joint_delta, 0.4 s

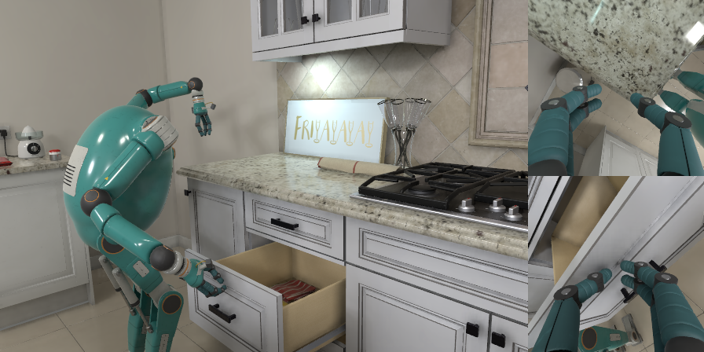R joints -34 8 45 92 -69 55 -139, 73 -535 645, 80 2 -60, -41 -70 -58, 12, tips 0 -14 146, 12 14 147, -12 14 147. L joints 121 80 -73 111 -66 90 -84, 453 198 1067, 7 -13 -99, -82 -58 2, 40, tips 0 29 145, 12 -28 147, -12 -28 146. Torso joints 421. Base. Camera -569 -1666 1242, 58 79 -19, 80 -60 -3

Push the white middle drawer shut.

R526524467538454441571502t500497501i500500500m500500499 L500499500499500500500500t500500500i500500500m500500500 B500500500
